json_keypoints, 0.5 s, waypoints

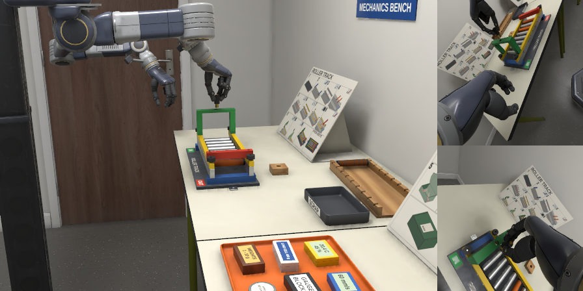R 537 54 207, -1 0 -100, 96 28 -1, 10, tips 16 32 124, 24 56 125, 8 58 125, -10 43 56, -22 42 51. L 401 302 152, -1 0 -100, -64 77 0, 30, tips 15 -25 124, 24 -69 125, 7 -69 125, -10 -40 66, -22 -39 59. Base. Camera 16 -1517 511, 30 91 -28, 95 -32 -2
{"right": {"points": [538.1, 54.0, 327.3, 523.1, 49.6, 207.4, 551.8, 57.8, 207.2], "thumb": [15.5, 32.1, 123.8], "index": [24.4, 56.1, 125.4], "middle": [7.8, 57.9, 125.5], "ring": [-9.7, 43.4, 55.6], "little": [-22.0, 41.9, 51.0]}, "left": {"points": [401.7, 302.1, 272.1, 384.8, 320.7, 152.2, 416.7, 282.8, 152.0], "thumb": [14.8, -24.8, 124.0], "index": [23.6, -69.2, 125.1], "middle": [6.5, -69.4, 124.9], "ring": [-9.9, -40.3, 66.3], "little": [-21.6, -39.5, 59.4]}, "base": [0.0, 0.0, 0.000]}

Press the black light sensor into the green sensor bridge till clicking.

{"right": {"points": [537.0, 73.2, 326.2, 526.8, 70.8, 206.2, 546.2, 75.4, 206.2], "thumb": [18.3, 58.8, 112.9], "index": [20.8, 43.4, 120.3], "middle": [5.7, 43.7, 118.3], "ring": [-9.8, 43.7, 55.5], "little": [-21.5, 41.3, 51.8]}, "left": {"points": [401.4, 301.2, 272.5, 384.5, 319.9, 152.6, 416.5, 281.9, 152.5], "thumb": [14.8, -24.2, 124.4], "index": [23.5, -69.9, 124.8], "middle": [6.4, -68.6, 125.7], "little": [-21.7, -39.6, 58.9]}}
